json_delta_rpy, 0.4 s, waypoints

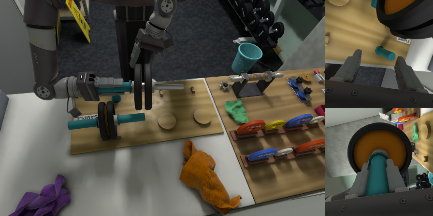R 549 -130 250, 14 99 5, -1 5 -100, 31. L 430 -43 220, 28 -37 -88, 8 -91 41, 65. Base. Camera 948 -121 744, -51 19 -84, 20 98 10

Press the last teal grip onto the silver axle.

{"right": {"position": {"x": -0.6, "y": -0.4, "z": 1.4}, "rotation": {"roll": 0.8, "pitch": -0.1, "yaw": 0.0}, "grip": 0.00}, "left": {"position": {"x": -2.3, "y": -117.7, "z": -72.9}, "rotation": {"roll": 25.1, "pitch": -8.0, "yaw": -10.8}}, "base": {"forward": 0.0, "left": 0.2, "turn_left": 0.0}}
